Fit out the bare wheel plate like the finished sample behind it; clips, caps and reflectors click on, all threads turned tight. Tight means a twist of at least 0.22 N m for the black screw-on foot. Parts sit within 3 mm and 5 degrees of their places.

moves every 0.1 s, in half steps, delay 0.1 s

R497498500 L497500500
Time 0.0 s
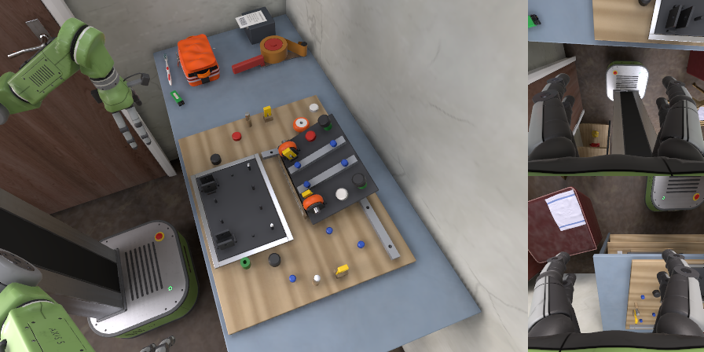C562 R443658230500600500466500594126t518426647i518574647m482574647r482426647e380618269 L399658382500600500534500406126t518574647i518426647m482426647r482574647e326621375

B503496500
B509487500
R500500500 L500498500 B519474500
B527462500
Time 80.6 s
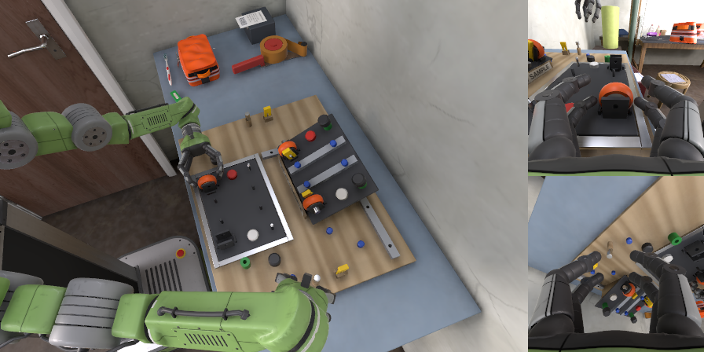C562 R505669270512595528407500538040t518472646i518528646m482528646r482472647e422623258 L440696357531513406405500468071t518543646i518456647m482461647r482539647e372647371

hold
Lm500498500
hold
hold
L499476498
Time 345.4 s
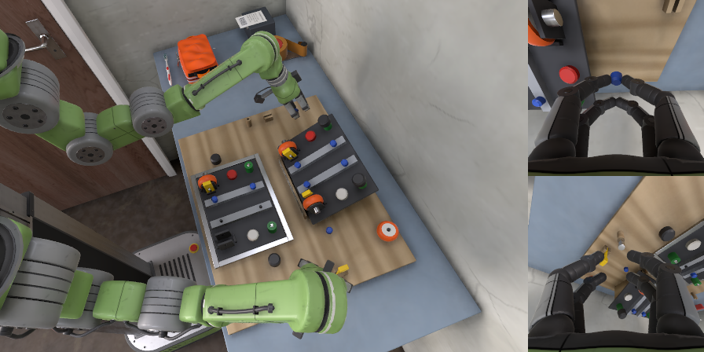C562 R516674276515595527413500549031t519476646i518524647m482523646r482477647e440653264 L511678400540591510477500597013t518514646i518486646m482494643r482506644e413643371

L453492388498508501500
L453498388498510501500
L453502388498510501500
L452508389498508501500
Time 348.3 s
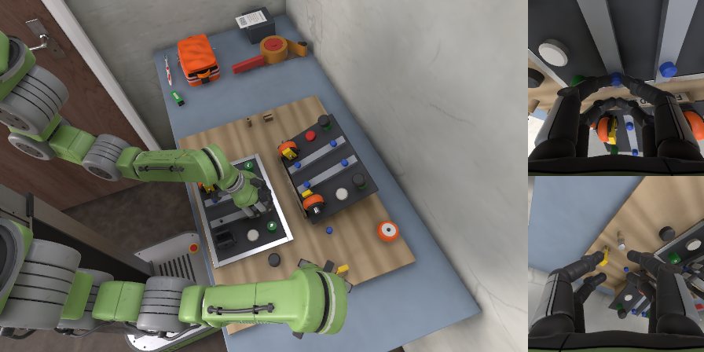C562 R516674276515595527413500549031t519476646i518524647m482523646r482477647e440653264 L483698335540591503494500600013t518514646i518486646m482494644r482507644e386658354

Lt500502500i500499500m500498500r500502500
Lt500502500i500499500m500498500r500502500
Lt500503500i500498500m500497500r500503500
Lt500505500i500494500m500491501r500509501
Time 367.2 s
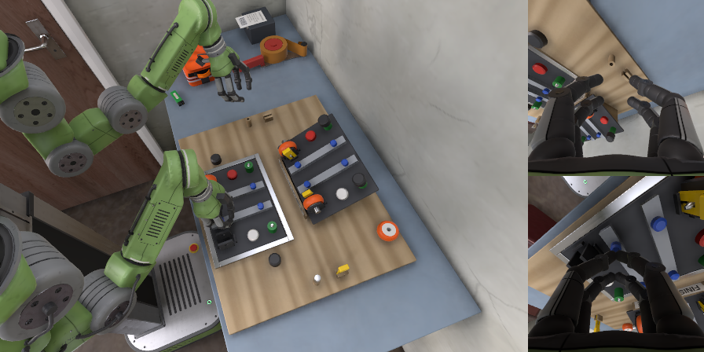C562 R456694324517598497520500598000t519494647i518507647m482504647r482492647e404658267 L468674419528595488540500592036t518526646i518474647m482474646r482526647e396645382

R499518498t500503498
R497520497m500495498
R497526497t500506497i500490496m500491496r500508496
R498534494t500507497i500490496
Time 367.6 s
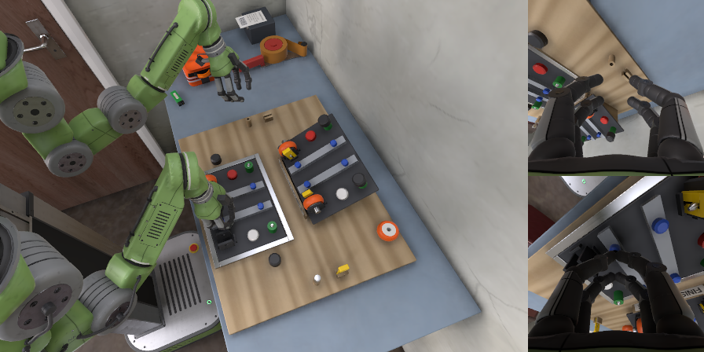C562 R456696324517598497520499598000t518494646i518507647m482504647r482492647e404660267 L467673419528595488540500592036t518526646i518474647m482474646r482526647e396645382

R498540494
R498540494i500489496m500491496r500508497
hold
hold
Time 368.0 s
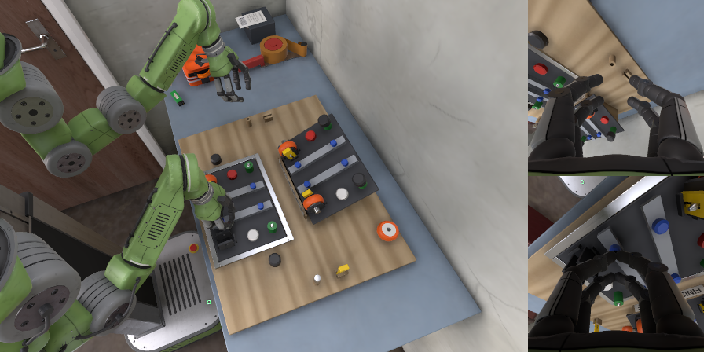C562 R456696324517599498520498598000t518494645i518508646m482504647r482492646e404660267 L467673419529595488540500592036t518526646i518474647m482474646r482526647e396645382

R499526496t500508499m500491496
R499510496
R500494497
R499482498
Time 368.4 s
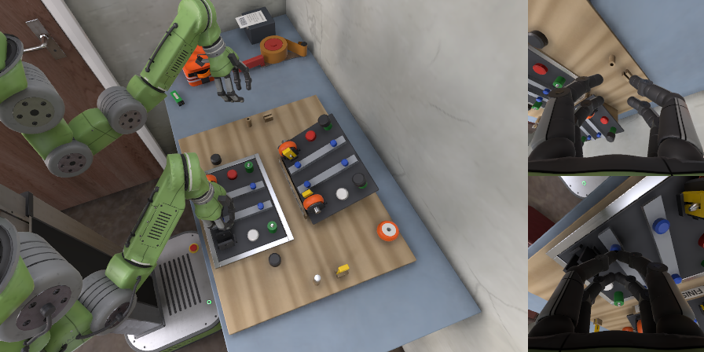C562 R456696324516599497520499598000t518495647i518508647m482504647r482492646e404660267 L467674419528595488540500592036t518526646i518474647m482474646r482526647e396645382

R499482498t500507497
Ri500488496
Rt500508496i500487495m500490495r500510496
R499498498i500486494m500489495r500511495
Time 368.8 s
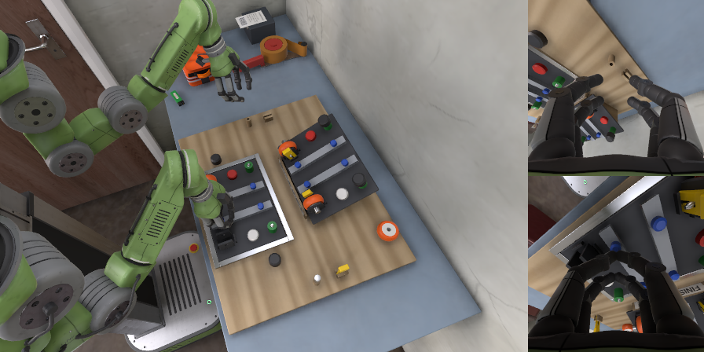C562 R456694324517598497520500598000t518495647i518507647m482504647r482492646e404658267 L468674419528595488540500592036t518526646i518474647m482474646r482526647e396645382

hold
Rt500509496i500485493m500488494r500512495
Rt500510495i500484492m500486493r500514494
Rt500507497i500488495m500491496r500509497
Rt500503498i500494497m500497498r500503498
Rt500502498i500495497r500503498
hold
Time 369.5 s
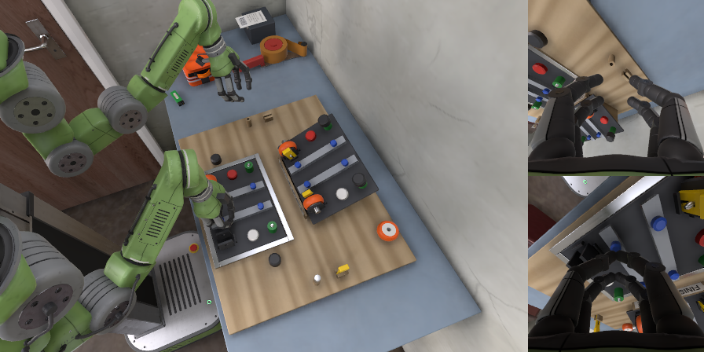C562 R456694324517598497520500598000t518494647i518507647m482505646r482492646e404658267 L468674419528595488540500592036t518526646i518474647m482474646r482526647e396645382

R499502498t500504498i500494497m500495498
R499508498t500504498
R499516498
R499522498m500496498
R497526497t500503498i500495498
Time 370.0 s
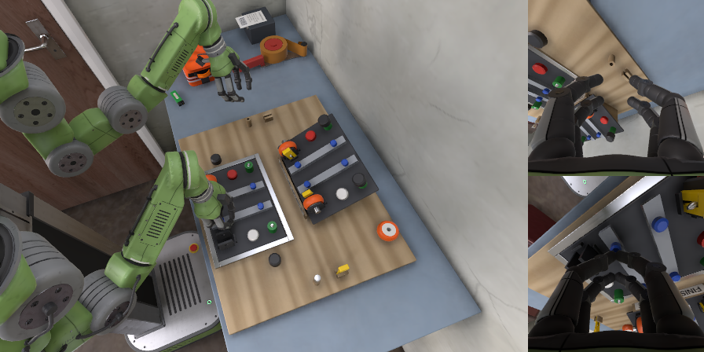C562 R456695324517598497520500598000t518494646i518506647m482504646r482492646e404659267 L468674419528595488540500592036t518526646i518474647m482474646r482526647e396645382

R496530495
R496538495t500507497i500492497m500492496r500508497
R495540494i500492498m500491496
R495542494t500508498
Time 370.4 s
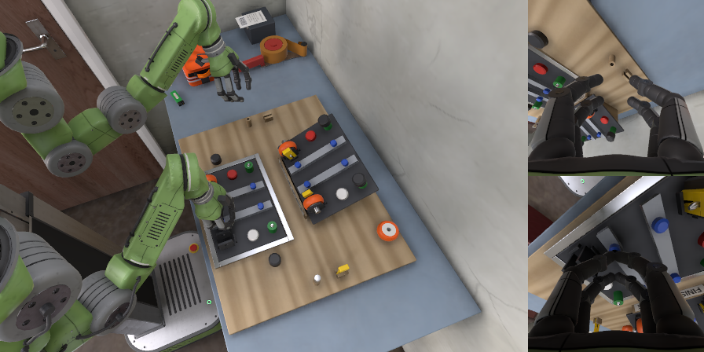C562 R457696324517598498520498598000t518493646i518505645m482504646r482492646e404660267 L467673419528595488540500592036t518526646i518474647m482474646r482526647e396645382

Ri500491498r500508497
hold
Rt500507498i500492498
Rt500508498i500491498
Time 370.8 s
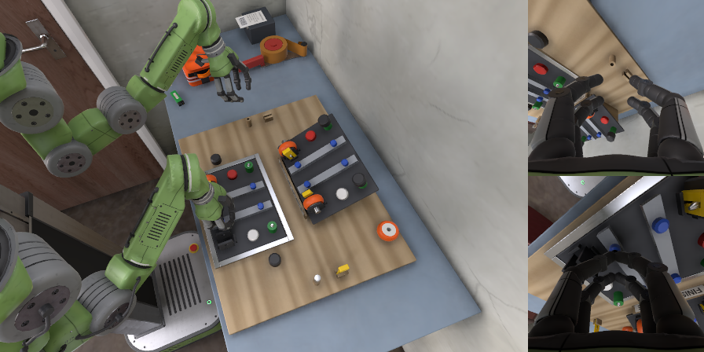C562 R456696324517599498520498598000t518493645i518506644m482504646r482492646e404660267 L467673419528595488540500592036t518526646i518474647m482474646r482526647e396645382

R496536495
R496522495
R497508497
R499492498t500508498i500490498m500491497
R499482498
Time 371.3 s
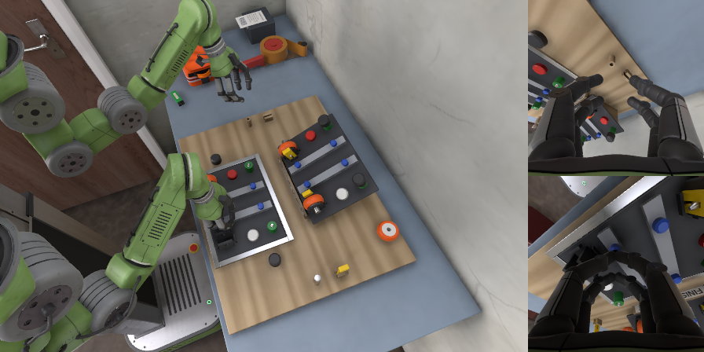C562 R456696324516599497520500598000t518494646i518506645m482504646r482492646e404659267 L468674419528595488540500592036t518526646i518474647m482474646r482526647e396645382

R499482498i500489496m500491496r500509496
R496490498t500509496i500487495m500490495r500511496
Rt500510496i500486494m500488494r500512495
Rt500511495i500485493m500487493r500513494
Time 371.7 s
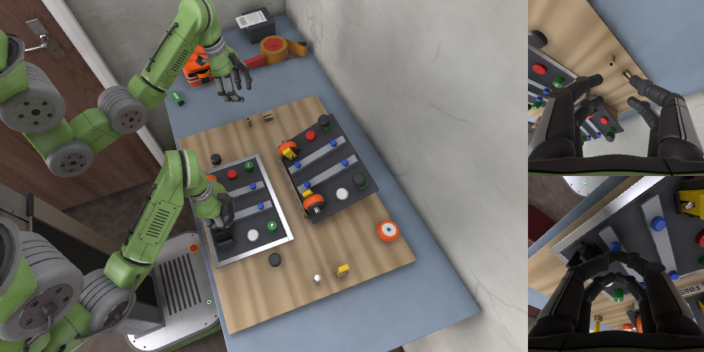C562 R456694324517599497520500598000t518495647i518506647m482503646r482492646e404658267 L467673419528595488540500592036t518526646i518474647m482474646r482526647e396645382

Ri500484492m500486493r500514494
hold
Rm500487494
Rt500503498i500495497m500497498r500504498
Ri500495498r500503499
Rr500503499
R510492497t500502498i500496498m500497498r500502498
R543472495t500490501i500509501m500510501r500491501
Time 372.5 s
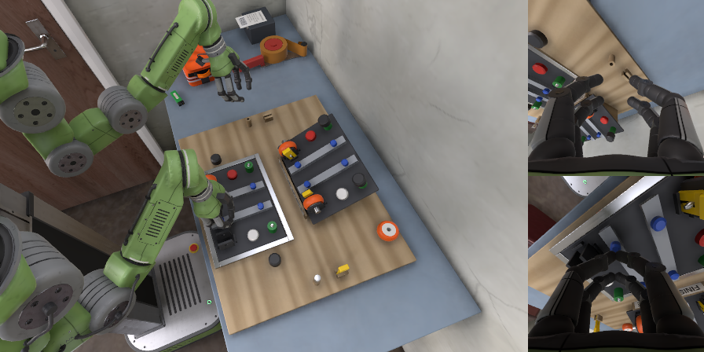C562 R456694324517598497520500598000t518494647i518506647m482504646r482492646e404658267 L468674419528595488540500592036t518526646i518474647m482474646r482526647e396645382

R577456493503502500500t500471501i500528501m500530502r500473501
R597458492505506503500t500464500i500537500m500538501r500466501
R605468488511514504500i500530499m500530499r500473499
R609476487525530508500i500516498
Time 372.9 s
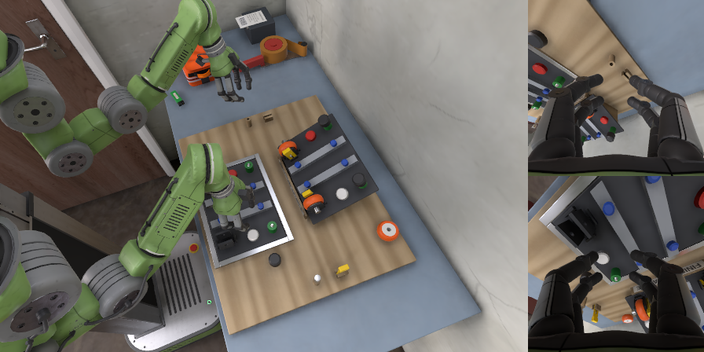C562 R475685323515599500525497597063t518459647i518539648m482538648r482461647e413654276 L468674419528595488540500592036t518526646i518474647m482474646r482526647e396645382

R608480486537546510500i500506499m500506499
R607484484544556513500
R605488485547558513500
R602492485548558514500t500501500i500499500r500501500
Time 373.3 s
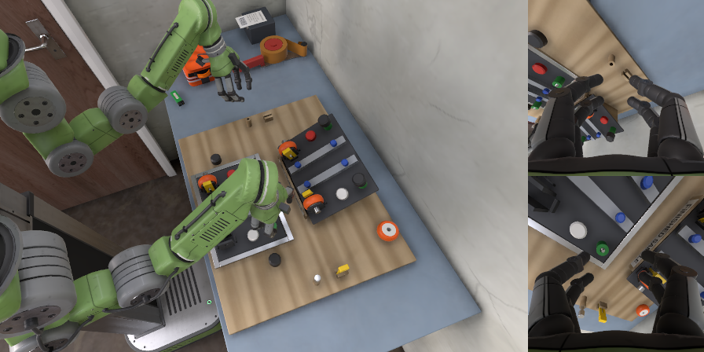C562 R494682321509598520553478582072t518456647i518544647m482544647r482456646e423652277 L468674419528595488540500592036t518526646i518474647m482474646r482526647e395645382

R599496488548558514500
R596500487546558514500
R593502487546558514500
R591506487548560514500
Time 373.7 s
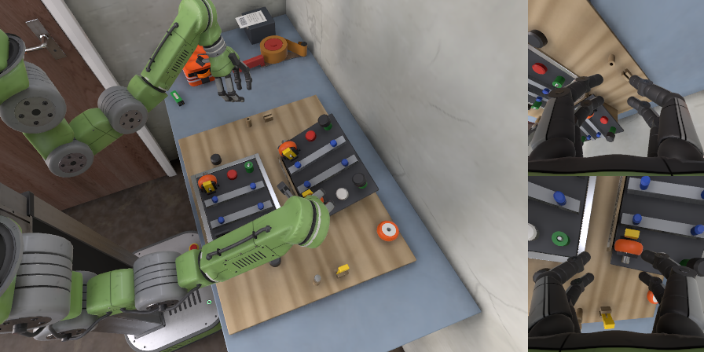C562 R515682319512588545582465545071t518456647i518544647m482544647r482456646e435651275 L468674419528595488540500592036t518526646i518474647m482474646r482526647e395645382

R589508488548560514500
R588512489547558513500
R587514492546558514500
R587518492547560516500
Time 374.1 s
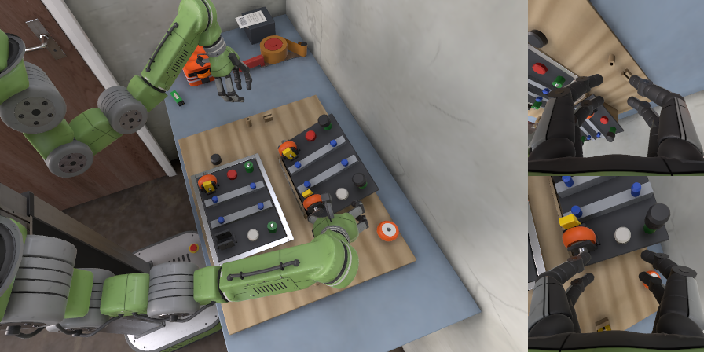C562 R534683317526572564595468497071t518457647i518543647m482544647r482456646e442653270 L468674419528595488540500592036t518526646i518474647m482474646r482526647e395645382

R586520491547560516500
R584526492547560513500
R583528493544558513500
R583534493537548510500
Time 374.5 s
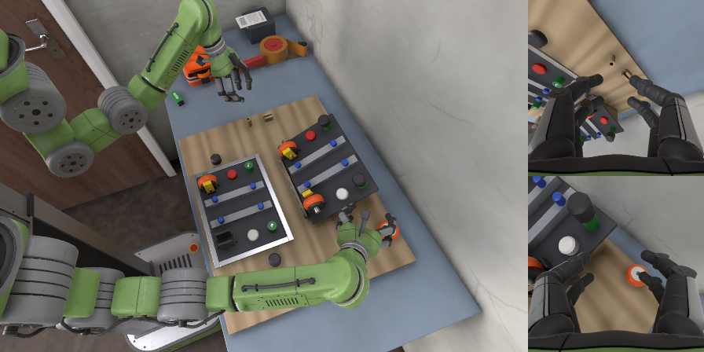C562 R552686315547554570587487452071t518457647i518543647m482544647r482456646e446657268 L468674419528595488540500592036t518526646i518474647m482474646r482526647e395645382

R577534496528536508500
R557536497514520504500
R536530499506508501500
R514518498
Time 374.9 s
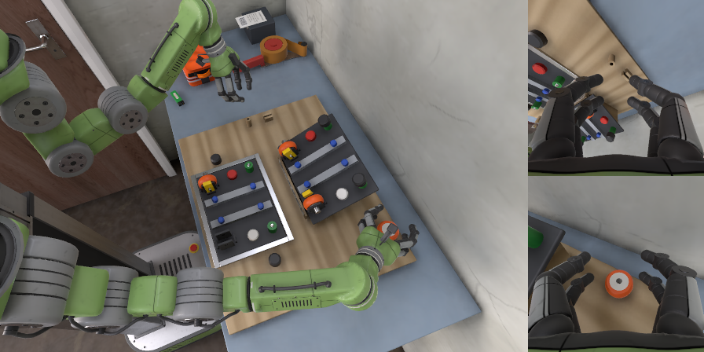C562 R568694314558545568576501435071t518457647i518543647m482544647r482456646e454658269 L468674419528595488540500592036t518526646i518474647m482474646r482526647e395645382

hold
R496498501
hold
hold
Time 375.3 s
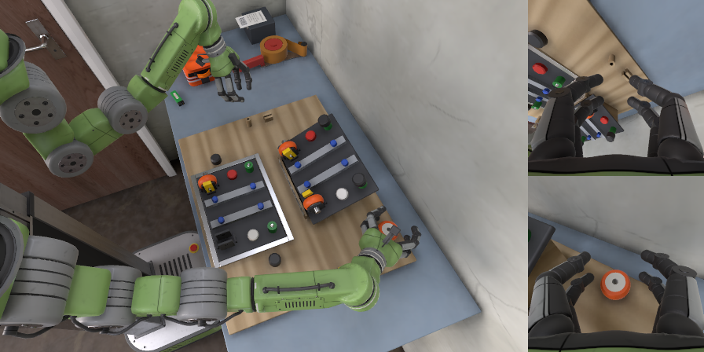C562 R568694314558545567575500434071t518457647i518543647m482544647r482456646e454658269 L468674419528595488540500592036t518526646i518474647m482474646r482526647e395645382

hold
hold
R498516501t500501500i500499500m500499500r500501500
R498532504
R497538503500502500500t500508499i500488499m500488499r500512499
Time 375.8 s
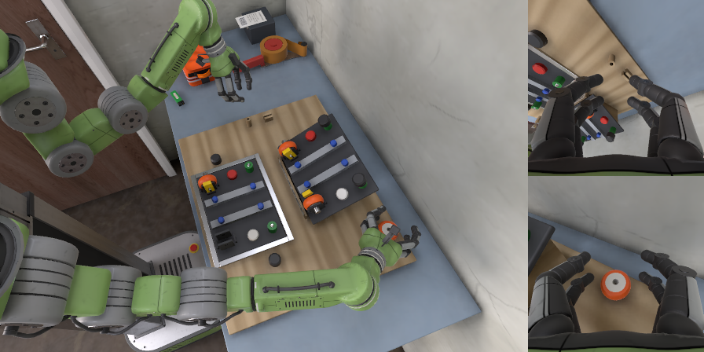C562 R568695314559545567575500434071t518457647i518543647m482544647r482457646e455659269 L468674419528595488540500592036t518526646i518474647m482474646r482526647e395645382

R498528501t500502500i500498500m500498500r500502500
R497516500t500506499i500492499m500492499r500508499
Rt500499500i500503500m500502500r500498500
Ri500502500
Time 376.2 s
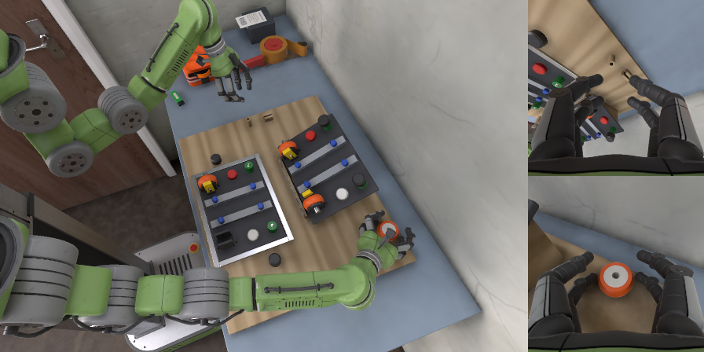C562 R568702315559545567575500434060t518461646i518537646m482538646r482463646e455660269 L468674419528595488540500592036t518526646i518474647m482474646r482526647e395645382

R499498498t500502501i500498501m500498501r500502501
Rt500505500i500495500m500495500r500505500
Ri500495500r500505500
hold
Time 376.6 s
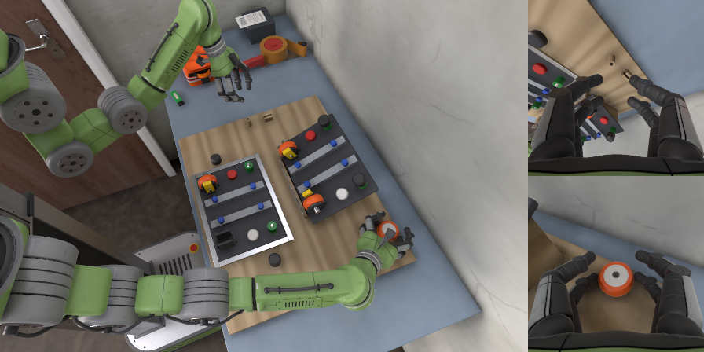C562 R568702315559545567575500434054t518465647i518535647m482535647r482465646e455660269 L468674419528595488540500592036t518526646i518474647m482474646r482526647e395645382

Rt500510498i500485497m500484497r500516497
Rt500520495i500471491m500469491r500531491
Rt500524492i500465487m500461486r500539486
Rt500492502i500512503m500499500r500502500
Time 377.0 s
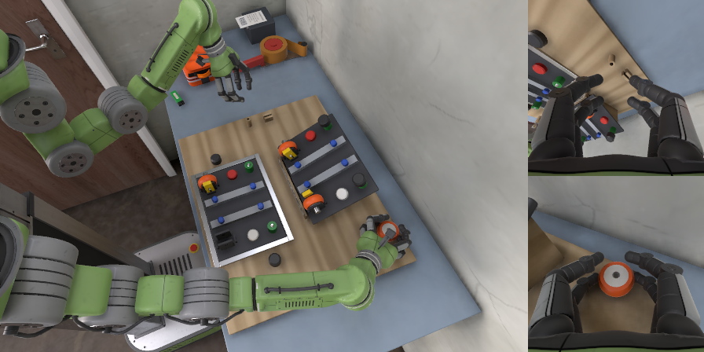C562 R568702315559545567575500434017t518481643i518514641m482533646r482467646e455660269 L468674419528595488540500592036t518526646i518474647m482474646r482526647e395645382

Rm500499500
Rm500498500
Rr500503500
Rm500496499r500504500
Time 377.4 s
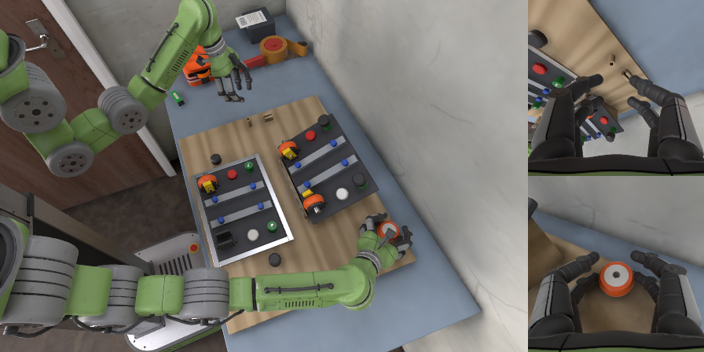C562 R568702315559545567575500434045t518469646i518530646m482535647r482466647e455660269 L468674419528595488540500592036t518526646i518474647m482474646r482526647e395645382

Rm500495499
Rm500495500r500505500
Rm500494500
Rr500506499
R497496500
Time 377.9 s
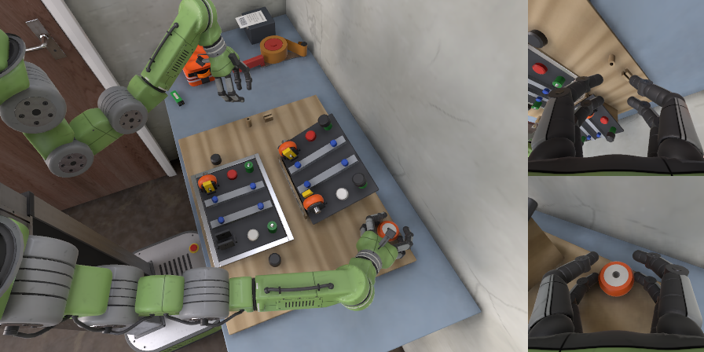C562 R568702315559545567575500434047t518468646i518532646m482534647r482466647e455660269 L468674419528595488540500592036t518526646i518474647m482474646r482526647e395645382

R497490500m500493499r500507499
R497480500
R497466500m500492499r500507499
R497460500r500508499
